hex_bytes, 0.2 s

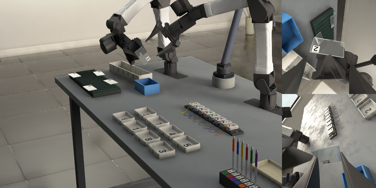R -13 483 1885, 60 38 -70, -76 55 -34, 39. L 38 453 1875, -80 56 21, -58 -81 -3, 75. Camera 660, -1 33 94, 100 3 0

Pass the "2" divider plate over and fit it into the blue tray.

8008008008008008007E57E27FC8307D37D37EC000
